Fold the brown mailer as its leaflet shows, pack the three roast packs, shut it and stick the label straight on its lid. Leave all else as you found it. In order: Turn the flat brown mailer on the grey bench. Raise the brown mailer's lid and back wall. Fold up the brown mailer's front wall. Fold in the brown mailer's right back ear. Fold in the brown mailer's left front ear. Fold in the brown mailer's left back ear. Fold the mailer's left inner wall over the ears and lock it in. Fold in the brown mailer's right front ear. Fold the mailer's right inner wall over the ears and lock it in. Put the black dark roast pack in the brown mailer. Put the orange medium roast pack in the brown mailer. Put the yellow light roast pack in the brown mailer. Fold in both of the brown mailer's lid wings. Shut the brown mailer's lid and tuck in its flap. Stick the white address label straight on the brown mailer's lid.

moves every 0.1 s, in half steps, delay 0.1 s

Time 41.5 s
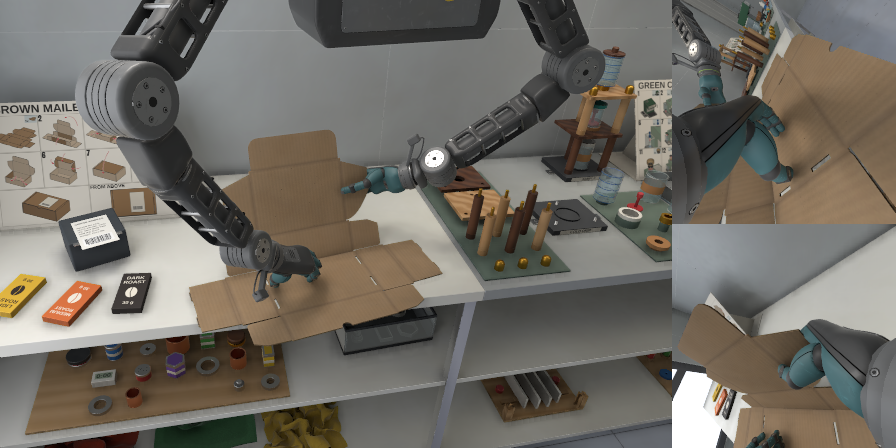C534 R510660520414524454465537586000t516548619i520561624m504562624r488566620e628585535 L481691474487588545409507460058t506488623i517414624m504416625r488415622e431570418

R524488447528500511500m500493498
R522496448524500512500t502511495i500487496
R520502450520500509500t502510495i500488496
R520510452517500507500t502510496m500494498
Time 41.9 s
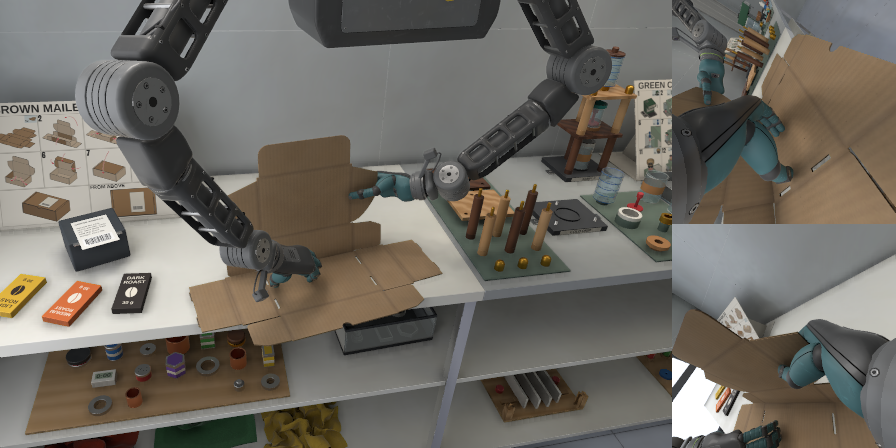C534 R514658510412526459463518591000t516548620i520560625m504563625r488566620e628585530 L481691474487589545409507460058t506488623i517414624m504416625r488415622e431570418

R520516452517500507500t502509496i500490497
R518524452517498507500i500491497
R519530454517498505500t501509496i499493498m500495499
R519536456517498505500i499495498r500499500
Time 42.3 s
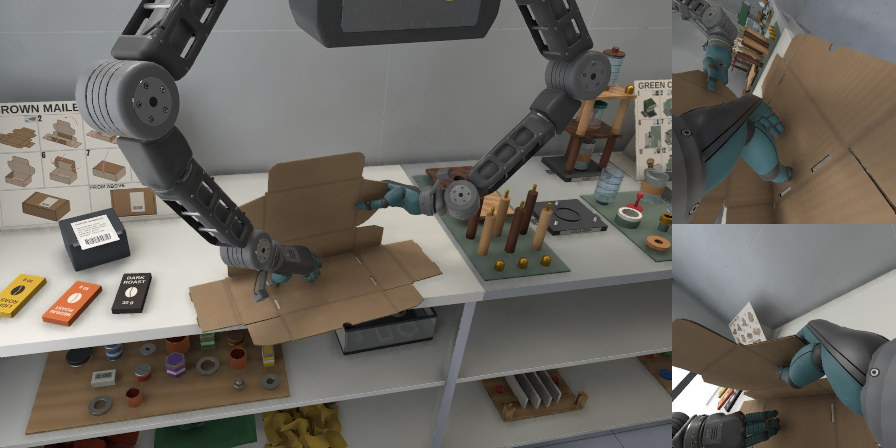C534 R518659500411525463462503593000t517546621i522558624m504563625r488567621e626587525 L481691474487589545409507460058t506489623i517415624m504416625r488415622e431570418

R516538463515500504500r500499500
R510530478509500503500i500497499m500496498r500499500
Ri500499499
Rt501512495i500499500
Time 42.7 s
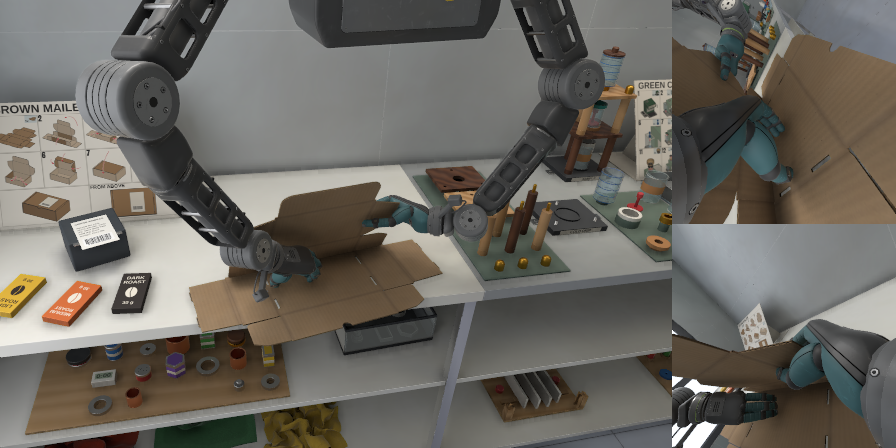C534 R521663492409525466462491592001t517544621i521557624m504563625r488569621e622591520 L481691474487588545409507460058t506489623i517415624m504416625r488415622e431570418

Rt501513495i499498500m500495499
R499510508497500494500t502515493i499496499m500494498
R496508513488500492500
R495506519478500490500t501514494i500497499
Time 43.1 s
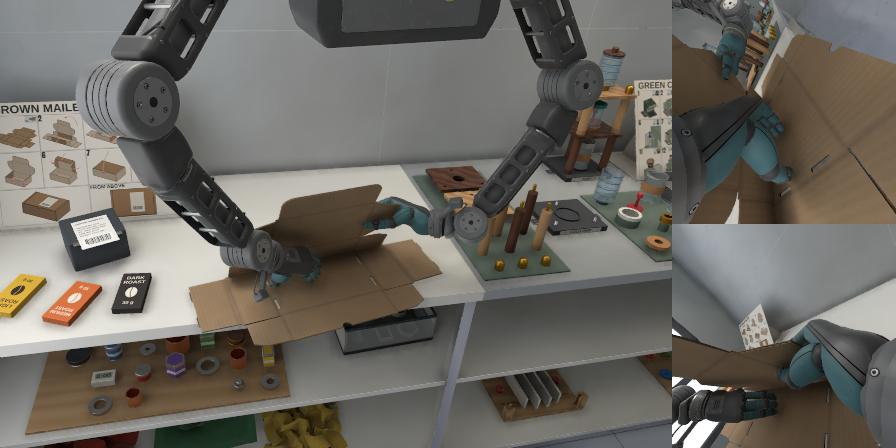C534 R521664492410525465462491592001t517544621i520557624m505563625r488569621e622590520 L481691474487588545409507460058t506489623i517415624m504416625r488415622e431570418

R492504524473500486500e514492524
R492504526473500486500e514490526
R490504528473500486500t502514494i500499500m499495499r500498500e514490522
R490504528471500487500e515488518
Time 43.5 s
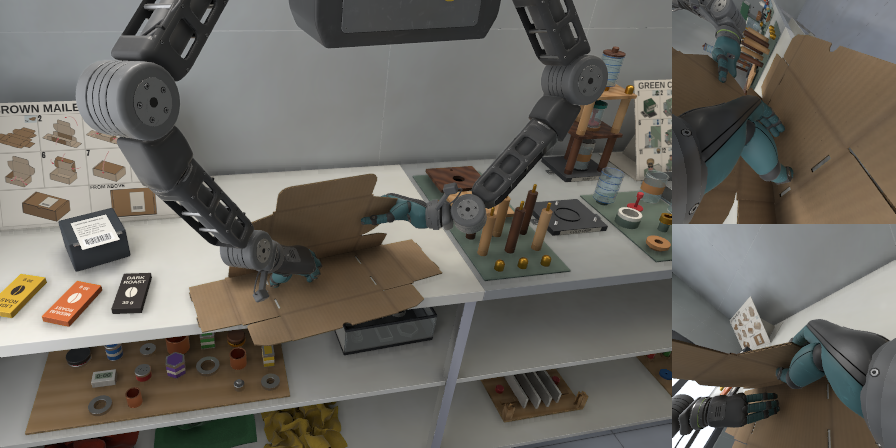C534 R520662495411525462462506592002t517543622i521557624m505563625r488570621e625589524 L481691474487588545409507460058t506489623i517415624m504416625r488415622e431570418

R492498528469500485500t502514494
R492492528465500486500t501513494
R487490541465500486500t501512495i500499500
R477490559465500486500i500501500
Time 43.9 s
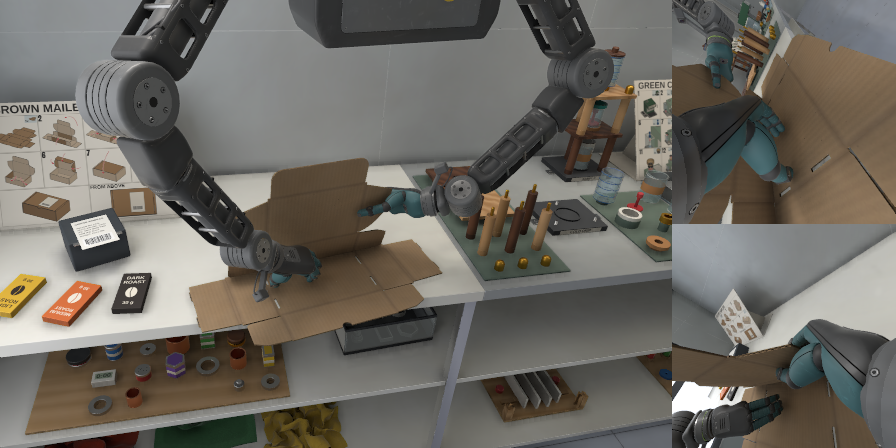C534 R518660499413524457464527589003t516543622i521558625m504564626r488571622e628586527 L481691474487588545409507460058t506489623i517414624m504416625r488415622e431570418

R475494569465500484500t503511495
R475498567465500486500i500499500
R479504556469500487500
R483506545474500488500m501493497e498502500
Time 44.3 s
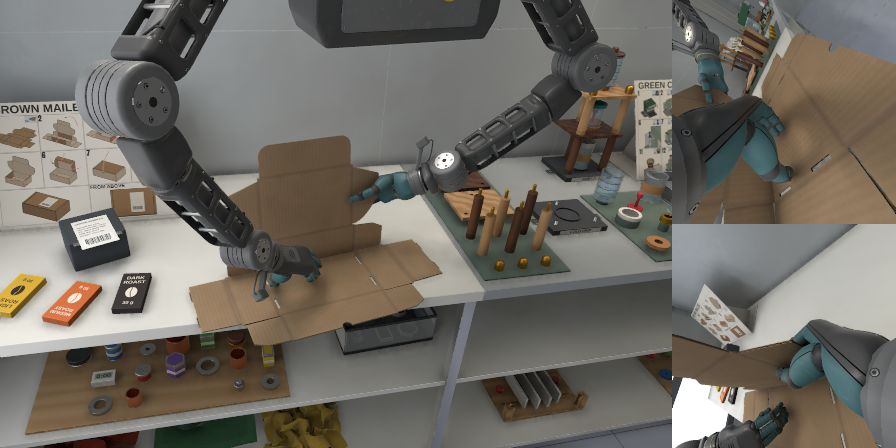C534 R513659511415522452468551580002t517545621i521559625m504564626r488571622e631583531 L481691474487588545409507460058t506488623i517414624m504416625r488415622e431570418

R488506537476500490500e493504517
R488504537478500491500
R492504528
hold
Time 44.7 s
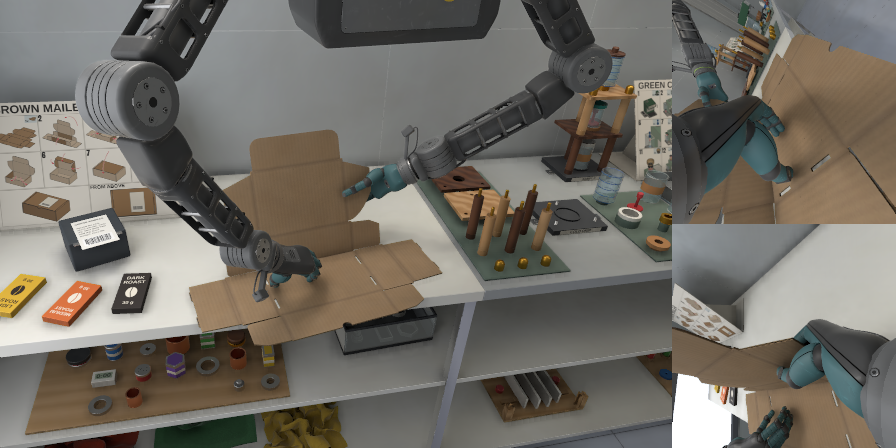C534 R510660519417519448472566570001t516545621i521559625m504564625r488570622e629584535 L481691474487588545409507460058t506488623i517414624m504416625r488415622e431570418

R504500499498500498500
hold
hold
R502500502
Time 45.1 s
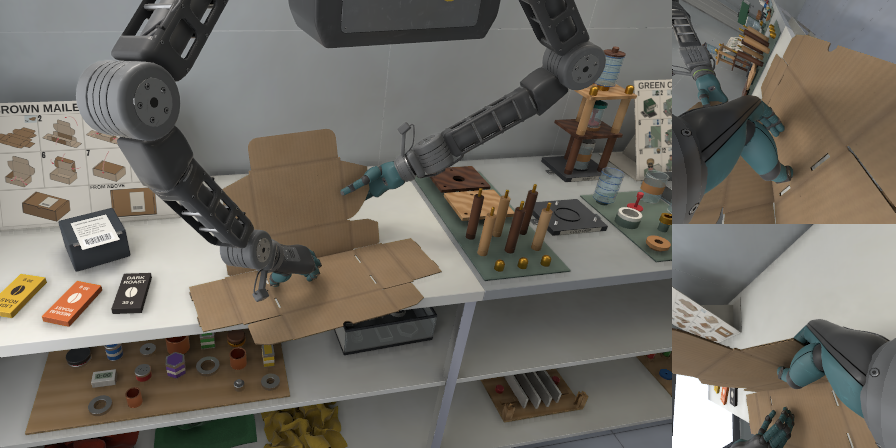C534 R509661520417519448472568568001t515545621i521559625m504564625r488570622e628584538 L481691475487588545409507460058t506488623i517413624m504416625r488415622e431570418

Rt503507497m500495498
R507500507502500502500t501503499i500499500m500498500r500499500
R512498512505500503500t500499500i500501500m500501500r500501500
R520496521507500503500t500497500i500503500m500503500r500503500e521492430
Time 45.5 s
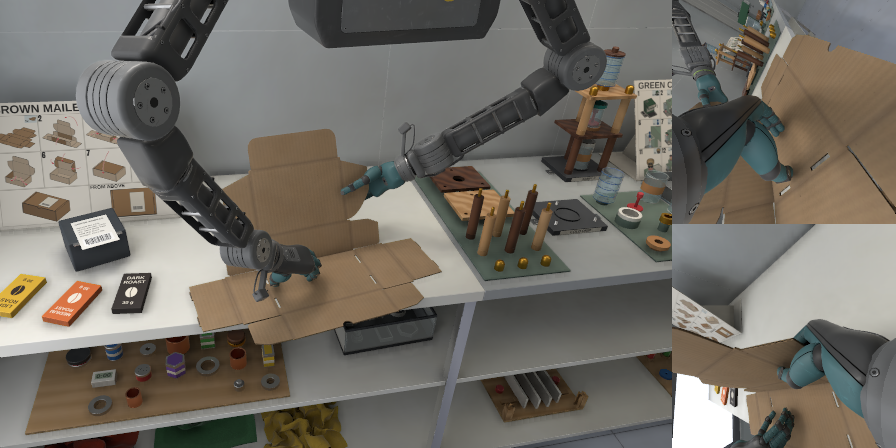C534 R509660521417519448472567569002t515545621i521560626m504565626r488570622e629584537 L481691475487588545409507460057t506487623i517413624m504416625r488415622e431570418

R525496530509500505500t500495500i500505500m500505499r500505500e519490395
R533498529511500504500t500483502i500511500m500510500r500509500e512488380
R540500534515498504500t500482503m500506500r500504500e504486394
R553494552521498507500t500486502m500501500r500499500e500482405
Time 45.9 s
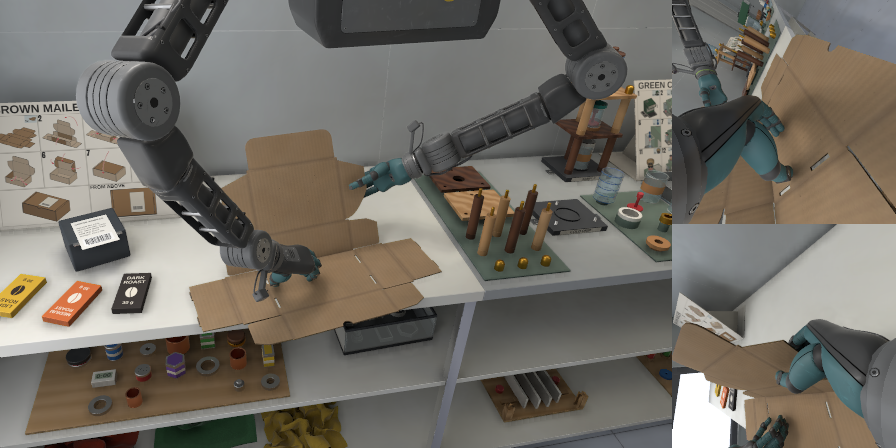C534 R515660526417520448470561573022t515534622i521568626m504573625r488577622e632582520 L481691475487588545409507460058t506487623i517413624m504416625r488415622e431570418

R567490562525494506500t500492501r500495500 L494526499492500503500
R571488539524478496500 L492522501484504501500
R560484508519460483500 L492518503475508498500
R548486486518452473500 L492518503471506497500
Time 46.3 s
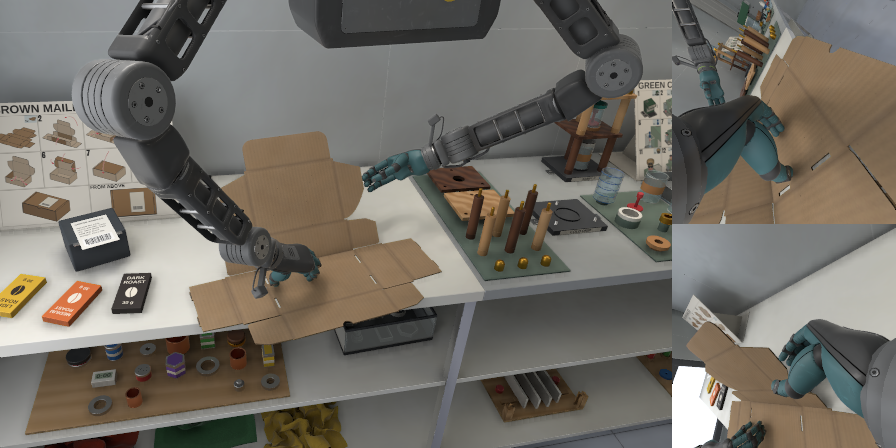C534 R527658534423528443461550578034t515523624i521572626m504572625r488573622e635577509 L481691475489591541408506461057t506487623i516413625m504416625r488415622e430570419

R542490475517450471500e536454616 L492520501469504495500
R530494462516452473500t500499500 L494522499468502493500
R516498453516452475500 L491522497468502493500
R509502444516452475500 L493522495470502493500
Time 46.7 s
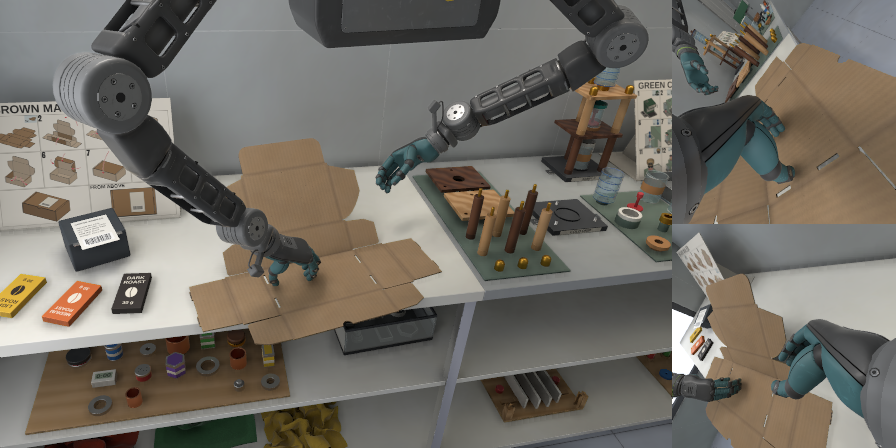C534 R536657527453548426445550567035t515522624i521572626m504572625r488573622e643569531 L481690476494597523408504461058t508488623i517414625m504416625r488415622e420570425

R507502442518450473500 L493524495473502494500
R506504438519450470500 L493524493473502494500
R506504436519450470500 L493524493473502494500
R503504435518450473500 L492524491481502497500
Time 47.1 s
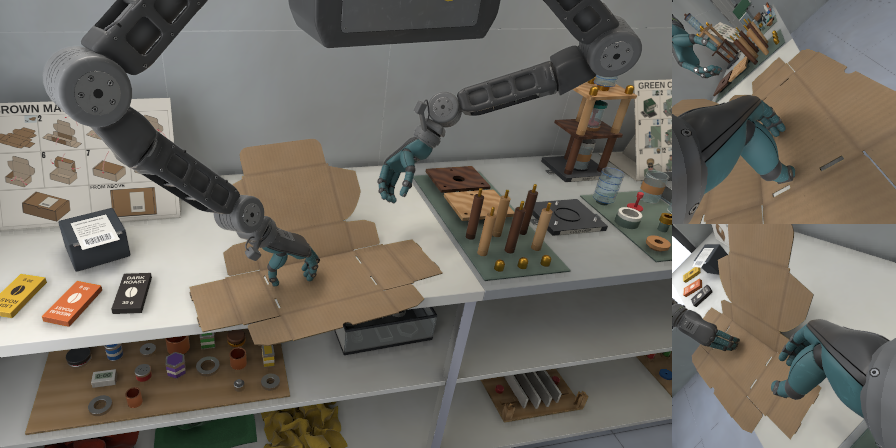C534 R538658515491563423435555552035t515522624i521572626m504572625r488573622e640573528 L481690476499600506408502461058t509489623i519414625m504416625r488415622e411572436

R503504435518450473500
R506504430521452480500
R510504427525456490500 L494524489496500501500
R516504424530462509500 L494524491
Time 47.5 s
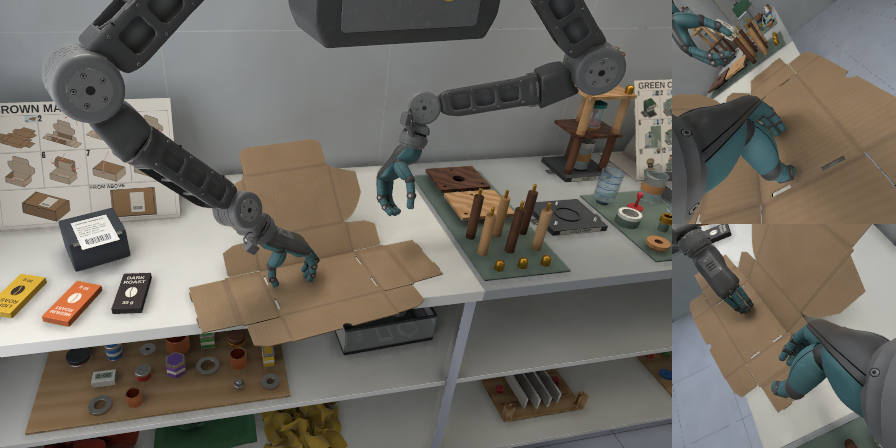C534 R540659502526572435429559537035t515522624i521572626m504572625r488573622e633581524 L481690476501600501408501461058t510489623i519414625m504416625r488415622e407573441

R515504420535470527500
R519502420537474536500
R519502420537474538500
R519504422539474540500
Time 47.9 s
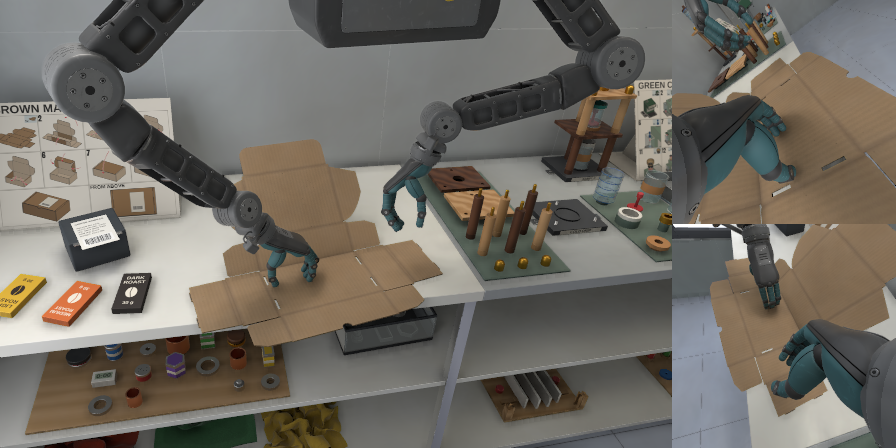C534 R543660487523589460413537532035t515522624i521572626m504572625r488573622e636577516 L480690476501600501408501460058t510489623i520414625m504416625r488415622e406573442

R515506420539474540500
R510508427535474537500
R504512439532476531500e500478449
R497514446531478529500e493498469
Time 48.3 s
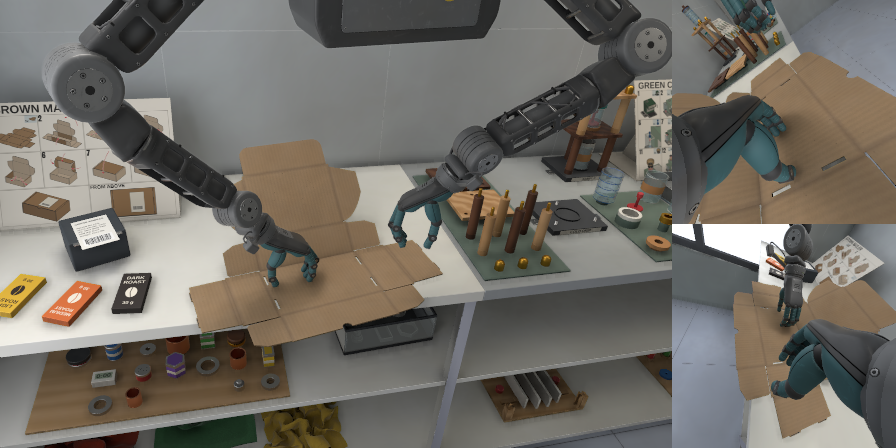C534 R545662472503599486402505520035t515522624i521572626m504572625r488573622e641568505 L481690476501600501408501460058t510489623i520414625m504416625r488415622e406573442

R491518445532478531500e483524495
R485522448532478533500e472544513
R479528447533476537500
R470530442535474539500
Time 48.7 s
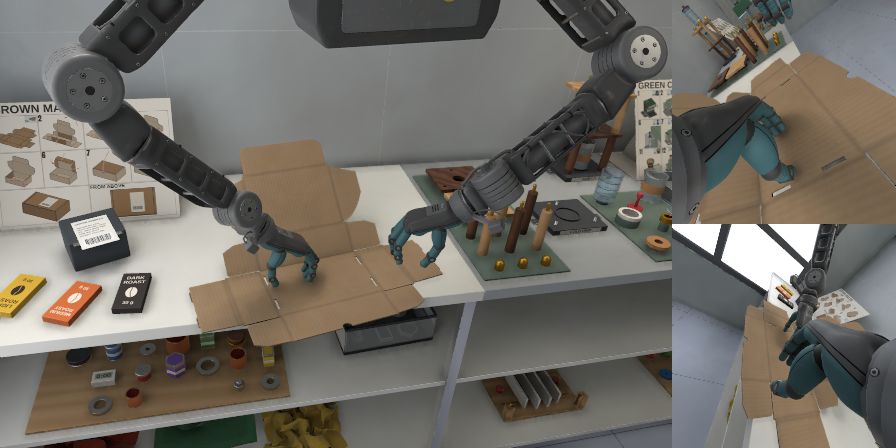C534 R542666462482598507402482503035t515522624i521572626m504572625r488573622e637572502 L481690476501600501408501460058t510489623i520414625m504416625r488415622e406573442

R466534441537472540500
R464536443537474538500
R467546451535476537500
R471554460530478532500
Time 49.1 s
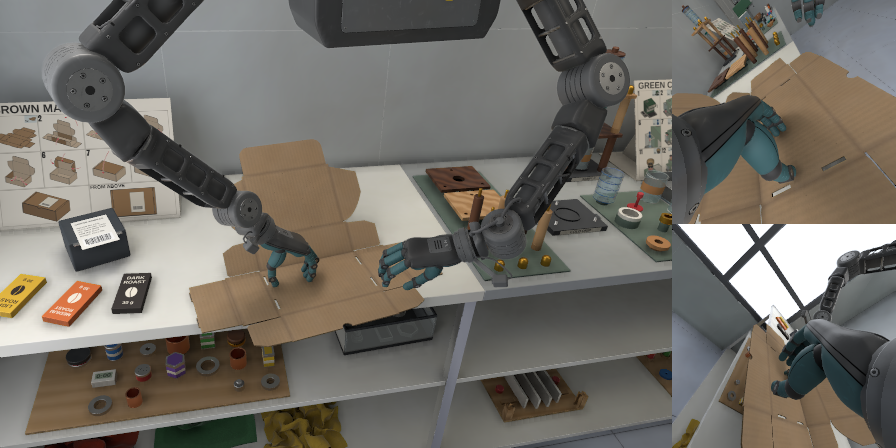C534 R534672451453585525412458478035t515522624i521572626m504572625r488573622e625585502 L481690476501600501408501460058t510489623i520414625m504416625r488415622e406573442

R479560483519484519500
R488558502
R497540509
hold
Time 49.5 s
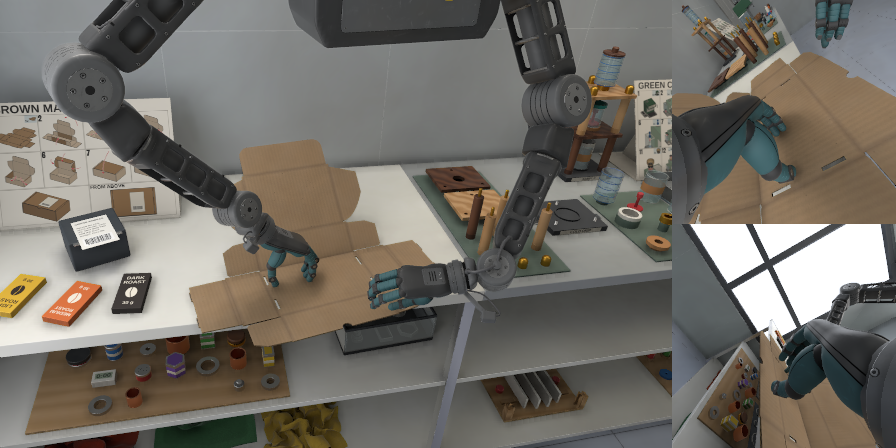C534 R529683449441575530420451465035t515522624i521572626m504572625r488573622e608594500 L481690476501600501408501460058t510489623i520414625m504416625r488415622e407573442

hold
hold
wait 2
R502500498
R503502495
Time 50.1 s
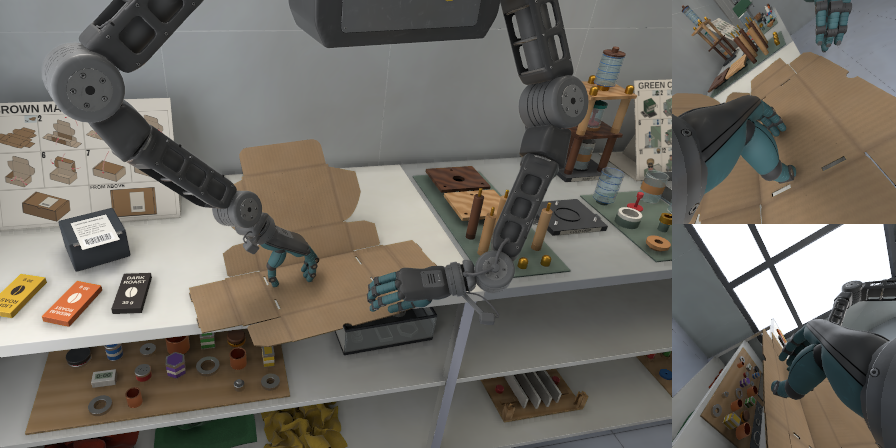C534 R529684449442576530420451465035t515522624i521572626m504572625r488573622e607595500 L481690476501600501408501460058t510489623i520414625m504416625r488415622e406573442

hold
hold
hold
R499528494
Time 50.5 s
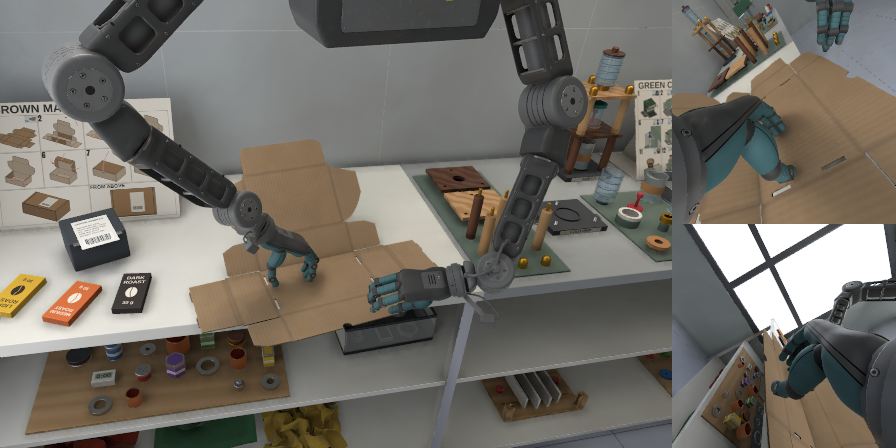C534 R530685449442576530420451465035t515522624i521572626m504572625r488573622e607595500 L481690476501600501408501460058t510489623i520414625m504416625r488415622e406573442

R499554492500502500500
R492552501
R494530513
R495514521
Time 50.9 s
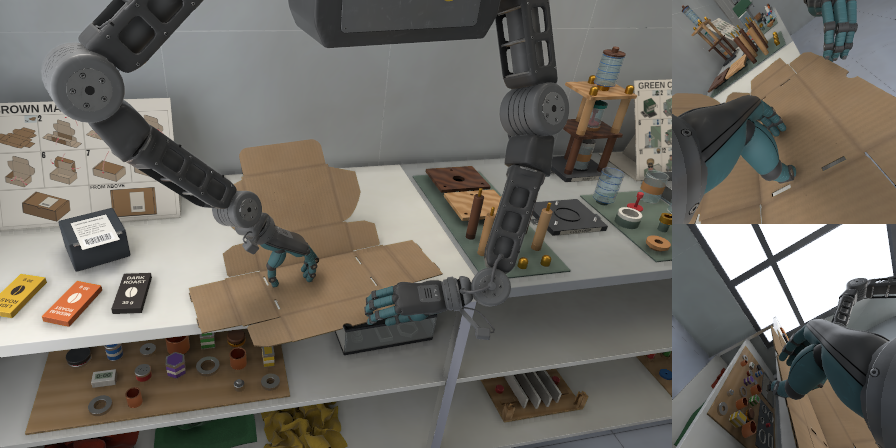C534 R528693448442575530420451466035t515522624i521572626m504572625r488573622e597597496 L480690476501600501408501460058t510489623i520414625m504416625r488415622e407573442

R495504521498502500500
R495492517492512499500
R494482515486524498500
R494474511481532497500
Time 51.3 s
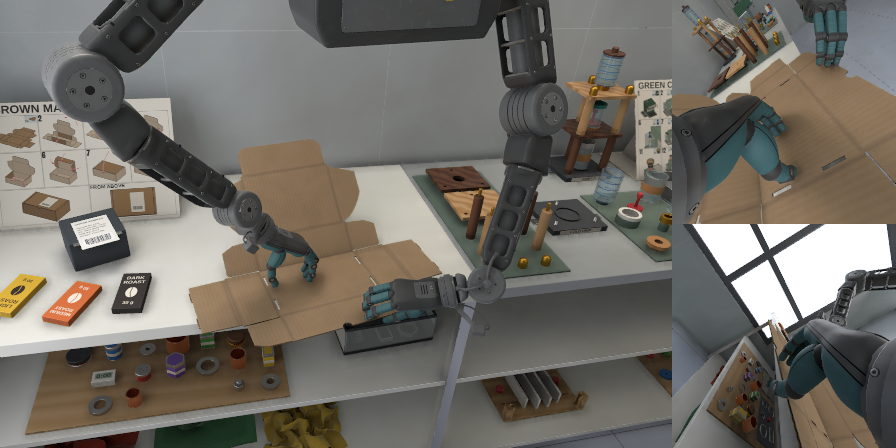C534 R528693452444577531418450472036t517521624i521572626m504572625r488573622e597598498 L480690476501600501408501460058t511489623i520414625m504416625r488415622e406573442

R494468513479532497500t497501500
R493460517479532495500
R490452524481532495500t496503500
R487446531481532493500t496505500e553472491
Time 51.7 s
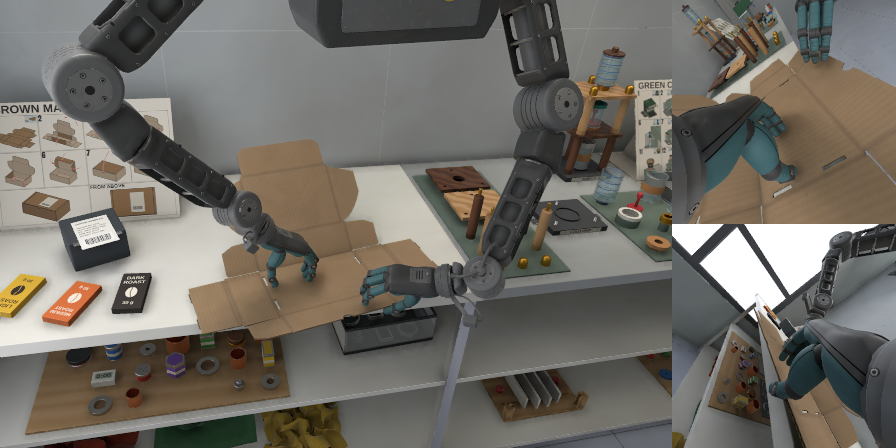C534 R526686455453583531413451499039t517518625i521572626m504572625r488573622e603595496 L480690476501600501408501460058t511489623i520414625m504417625r488415622e406573442

R485446541481532493500t496506500e554470493
R480452552479532493500t496507499e548472494
R476462561481532493500t496507499
R475474569480532491500t496508499
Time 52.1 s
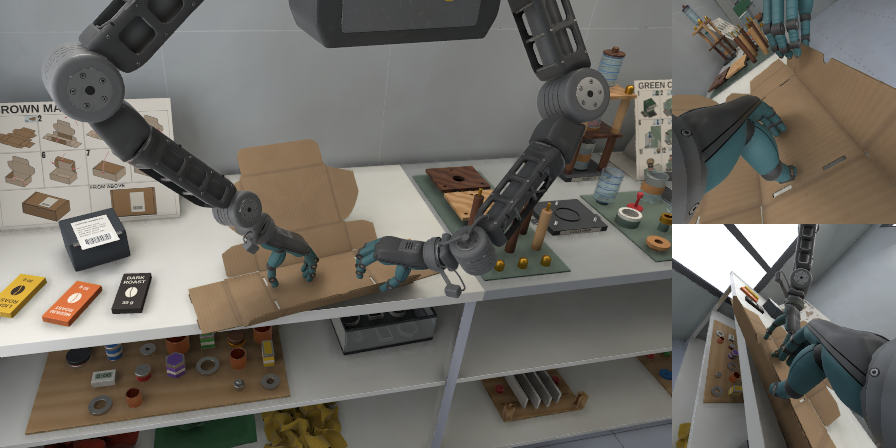C534 R523677464464589528414457526039t516518625i521572626m504572625r488573622e613589495 L480690476501600501408501460058t511489623i519415625m504417625r488415622e406573442

R472486574480532489500t496509499
R474502573480532489500t497509498
R475514567480532489500t498509498
R478524561480530489500t500508498
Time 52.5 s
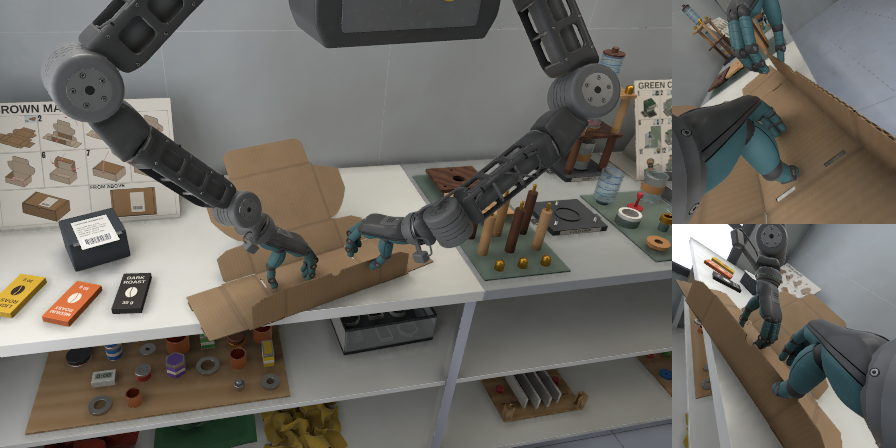C534 R519675478476595521420468551036t512521625i521572626m504572625r488573622e616587493 L480690476501600500408501460060t514491623i520415625m503417625r488415622e406573442

R482528550480528489500
R491522530488518492500t501504499
R500512512495508497500
Rt501501500
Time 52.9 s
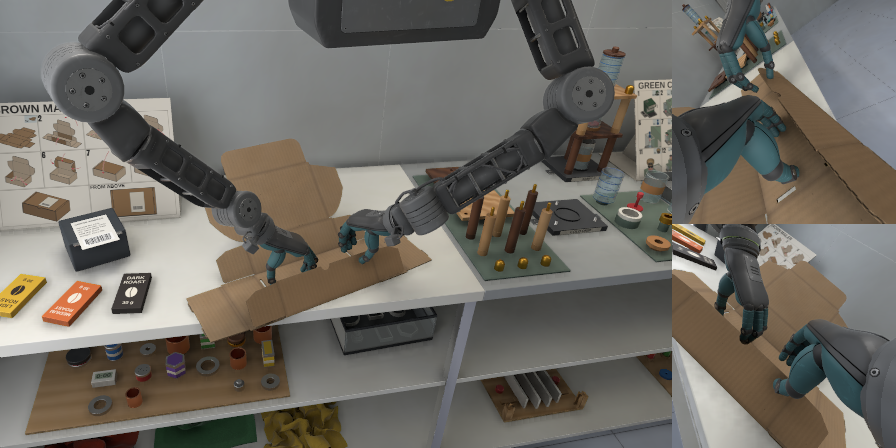C534 R516679485485598514428480566031t514526623i521572626m504572625r488573622e613587489 L480690476501600500408501460060t514491623i520415625m503417624r488415622e406573442

Rt501500501
R502502500502498500500i500499500r500499500
R503496495507482503500t500499501
R507488491512466508500t500499501
R511482490516456510500t500499500
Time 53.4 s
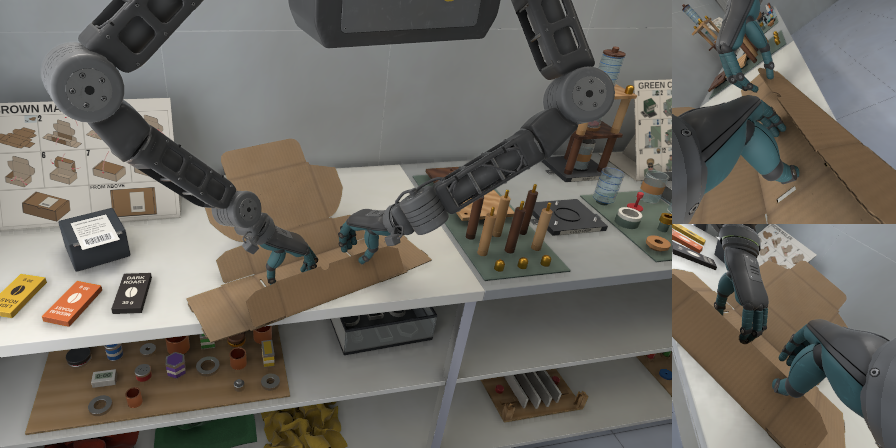C534 R516679485484598514426478563032t514525624i521571626m504572625r488572622e614587490 L480690476501600500408501460060t514491623i520415625m503417625r488415622e406573442

R514482487516456510500
R533486468518458513500
R554488446521460515500
R566470444518468511500
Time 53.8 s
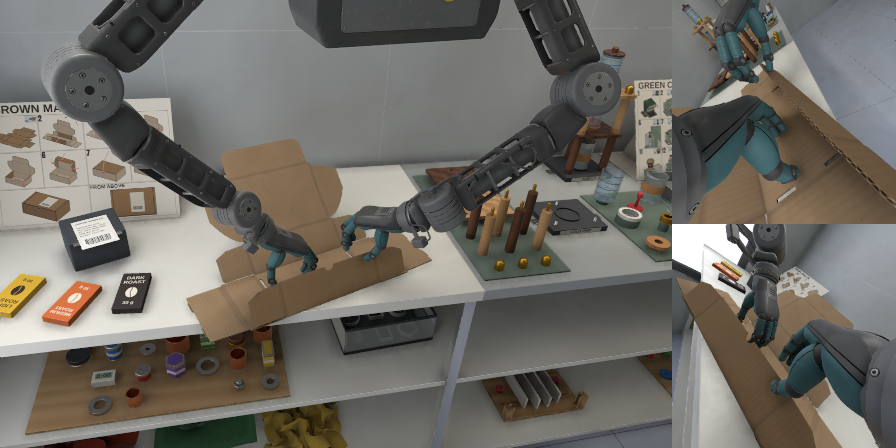C534 R518675482472594518413467537034t516522625i521571626m504572625r488572622e620587500 L480690476501600500408501460060t514491623i520415625m504417625r488415622e406573442

R563450465509482507500
R552452509491502497500t499500500
R545472553476520490500
R538486583469530485500t500499500
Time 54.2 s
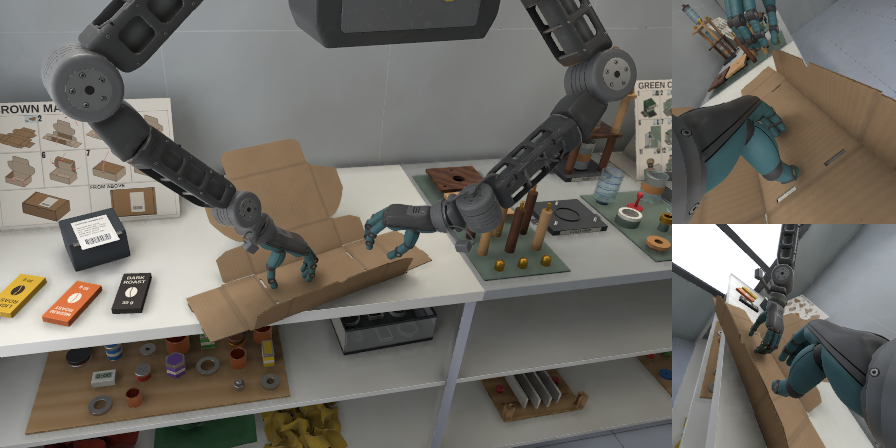C534 R530667476465592519411461523033t515523624i521571626m504572625r488572622e630581506 L480690476501600500408501460060t514491623i520415625m504417625r488415622e406573442

R538492591469532483500
R534496592469534483500
R530502592469534485500
R513518587469532485500
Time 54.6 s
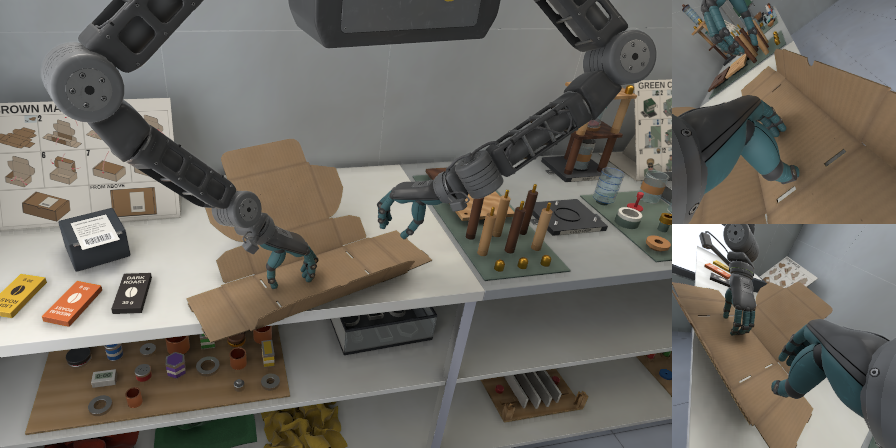C534 R537665493478598505415479549034t515522624i521571626m504572625r488572622e638574511 L480690476501600500408501460060t514491623i520415625m504417624r488415622e406573442

R495532588469532483500
R478544585467532483500
R475548583467532483500
R473552584469532483500
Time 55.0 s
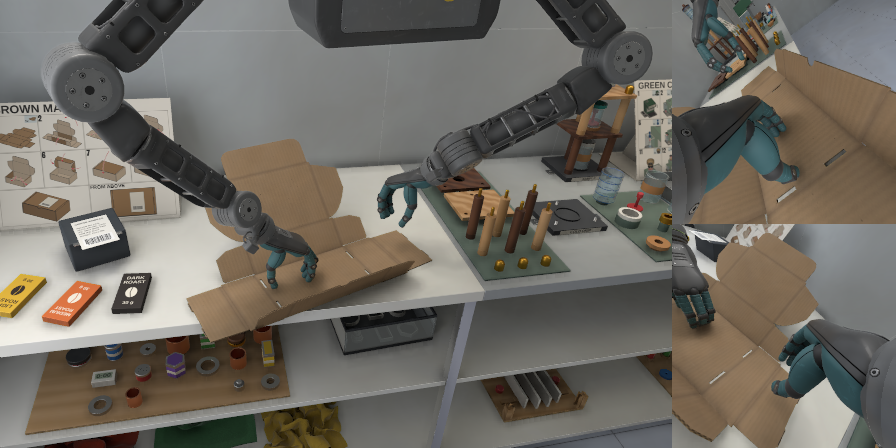C534 R537671511488598486428501569034t515522624i521571626m504572625r488572622e637576516 L480690476501600500408501460060t514491623i520415625m504417624r488415622e406573442

R473552582469532483500e453550546
R470550574469532483500e447550547
R464544561471530485500
R441530520480518491500
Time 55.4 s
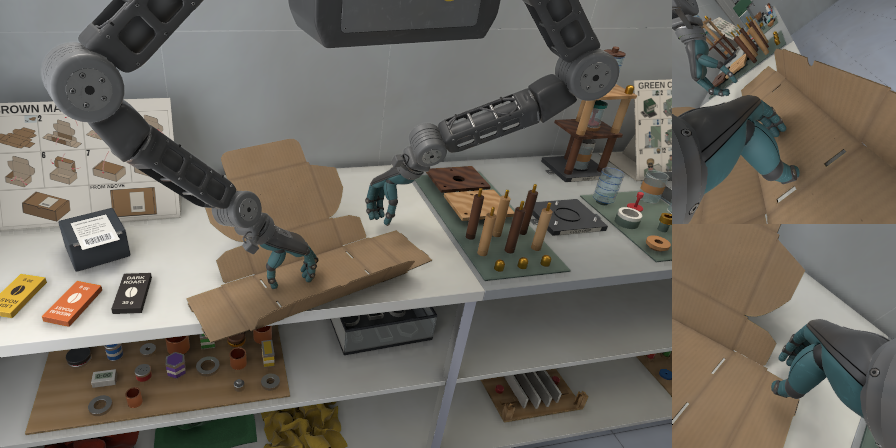C534 R532681527494594467447525581034t515522624i521571626m504572625r488572622e628586524 L480690476501600500408501460060t514491623i520415625m504417624r488415622e406573442

R426516482491508497500
R448494456499502504500
R486478454501502508500
R513472455504500512500
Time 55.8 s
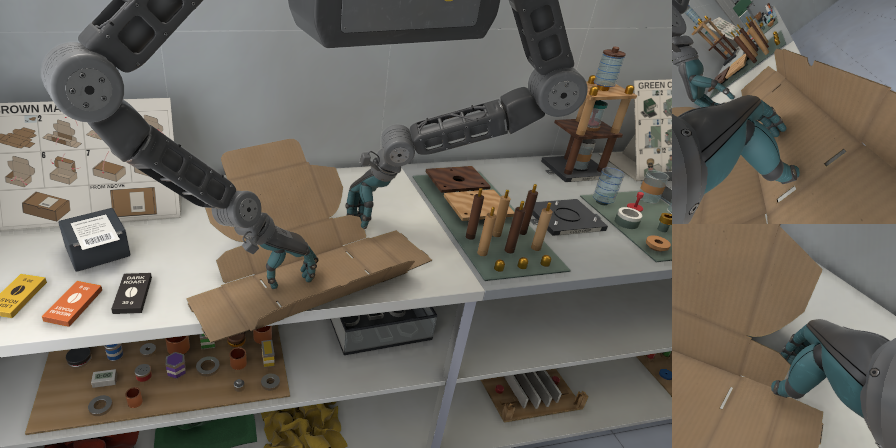C534 R519684526493591459455534583034t515522624i521571626m504572625r488572622e617594522 L480690476501600500408501460060t514490623i520414625m504416625r488415622e406573442

R513472455505502515500
R506474450503502520500e530478473
R496478450503502520500
R480482455502500514500
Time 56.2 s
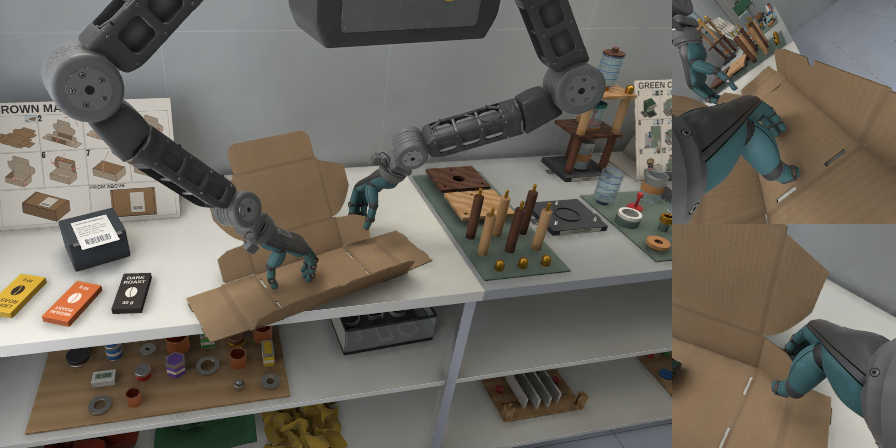C534 R520679517484591462453527584035t515522624i521573626m504572625r488572622e623590516 L480690475501600500408501460060t514491623i520415625m504417624r488415622e406573442

R467486459i500498499
R460492468
R463498474
R473504484i501498500
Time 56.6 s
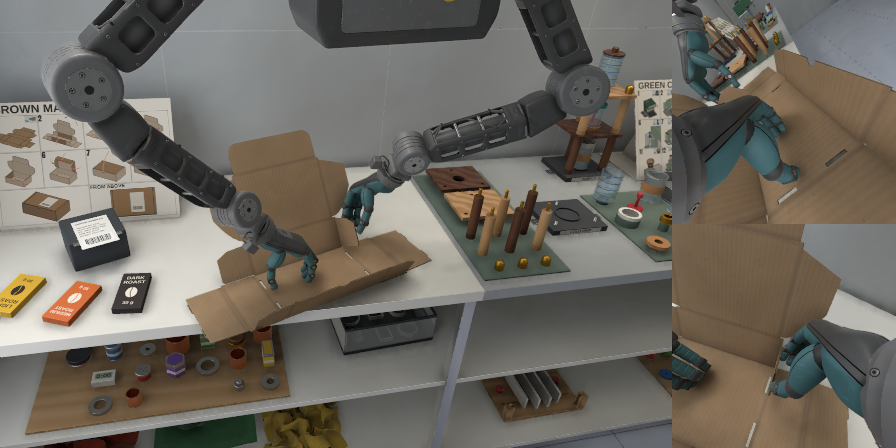C534 R513676508478590463451523584035t515522624i520572625m504572625r488572622e619591509 L480690475501600500408501460060t515492624i520416625m504418624r488415622e406573442

R483504493
Ri501499500
R498502500i501500500
R502502500
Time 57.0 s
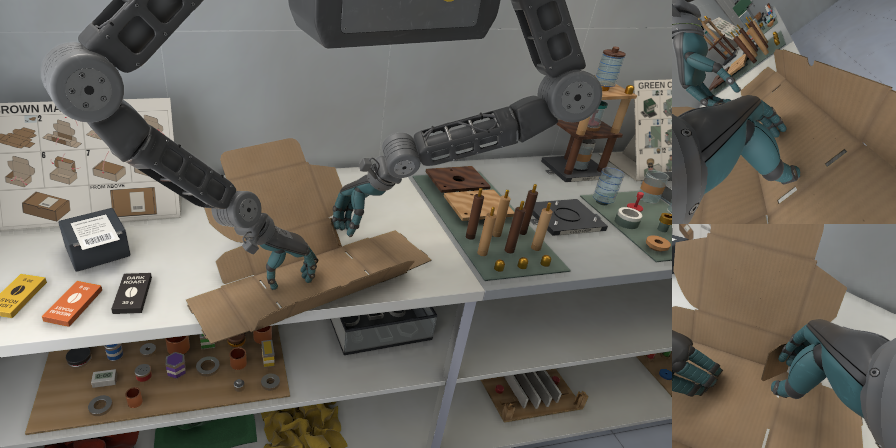C534 R510676507478590463451523584034t515522624i521570625m504572625r488572622e617592508 L480690475501600500408501460060t515492623i520416625m504418624r488415622e406573442

hold
Ri500501501
R505500503r500497500
R516496511500500498500t501506499i499498500m500498500
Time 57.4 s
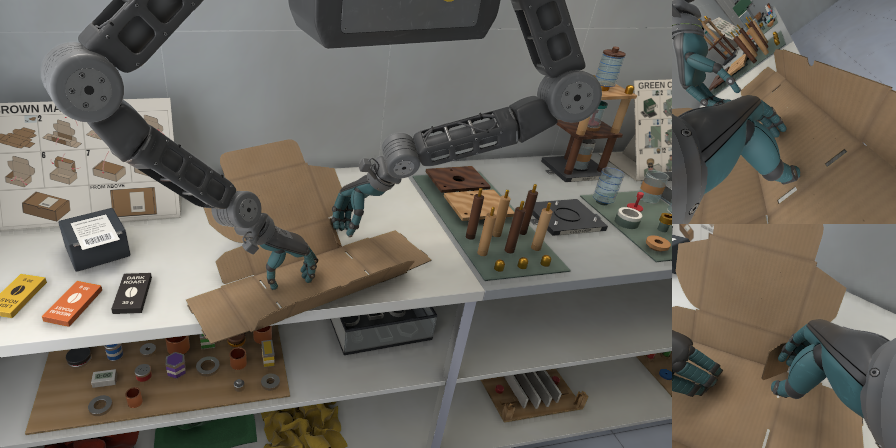C534 R510677507478590463451523584034t515522624i522570625m504572625r488572622e617592508 L480690475501600500408501460060t515492623i520416625m504418624r488415622e406573442

R530494523499498496500t501513498i499494499m500496499
R546494533t501518496i499491498m500494499
R555492535t501513497i500493498m500495499e543476537
R551460524500500498500t499491502i501504501m500501501
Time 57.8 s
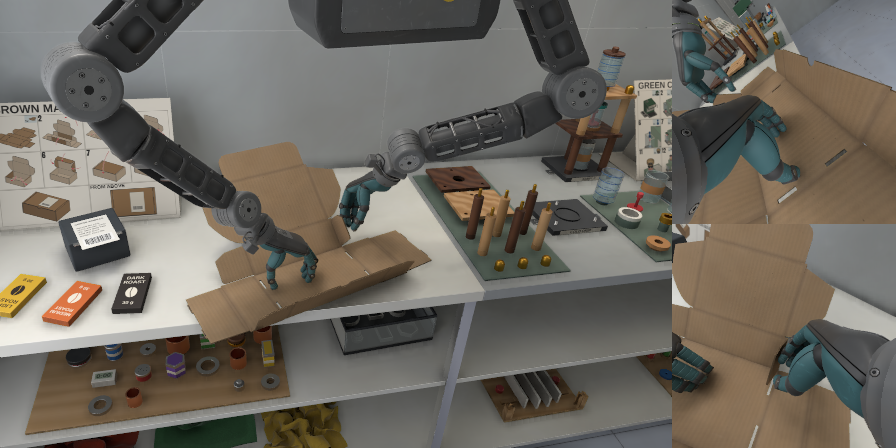C534 R515676511480590462451524584017t516534622i520564624m504568625r488569622e621590511 L480690475501600500408501460060t515492623i520415625m504418624r488415622e406573442

R537428514500496500500
R519436505503478504500
R505468505505458507500i500502500
R495488505508446509500t500499500
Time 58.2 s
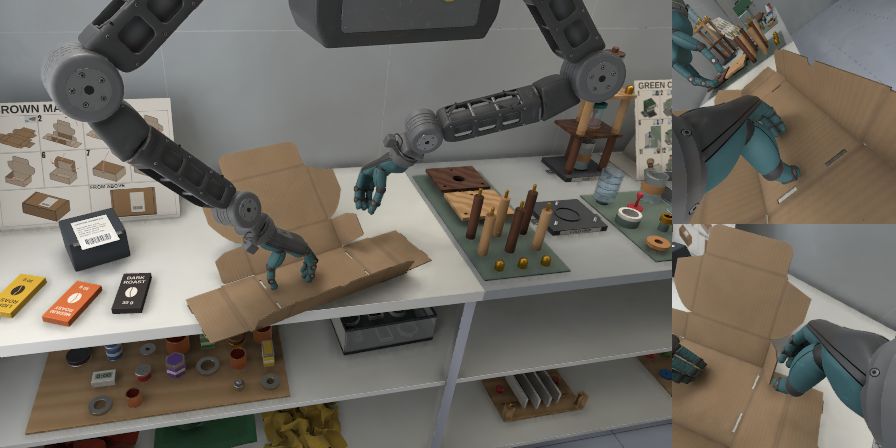C534 R523665514481591462446523581027t515526624i521568625m504568625r488569622e630583518 L480690475501600500408501460060t515492623i520416625m504418624r488415622e406573442

R493492505508442511500
R492492503508442511500
R491494506508442511500
R490494504508442511500e477496593
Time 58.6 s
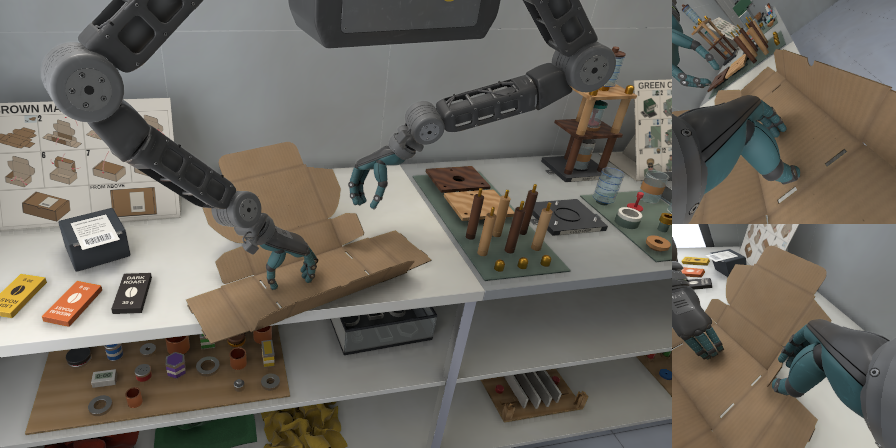C534 R521663515490592462418514555028t515525624i521568625m504569626r488569622e631583534 L480690475501600500408501460060t515492623i520416625m504418624r488415622e406573442

R491494506508444511500e470494596
R489494506506444509500e463494593
R488496504506442509500e456492590
R488494504508442511500e448488592
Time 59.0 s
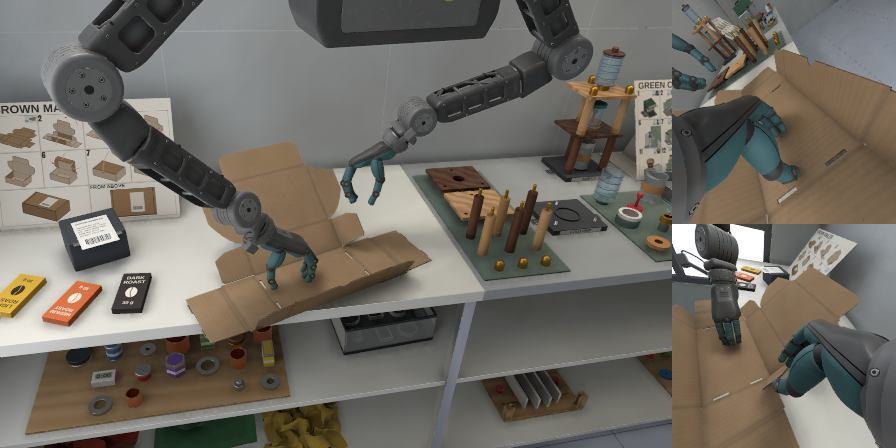C534 R519662516498593464402505519028t515525624i521568625m504569626r488569622e625582552 L480690475501600500408501460060t515492623i520416625m504418624r488415622e406573442

R488494504508442511500e442484591
R488494504508442509500
R489494506508442509500
R491496506508442511500
